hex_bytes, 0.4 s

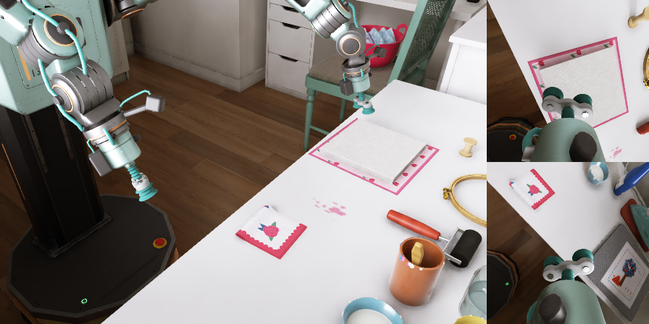R -162 454 538, 42 88 -23, 35 -39 -85, 40. L 318 558 1000, 30 95 -6, 28 -15 -95, 40. Camera 647, 0 59 81, 100 0 0

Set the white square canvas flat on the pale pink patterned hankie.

80680180480080080000072A75C56D66EA1B7FF000
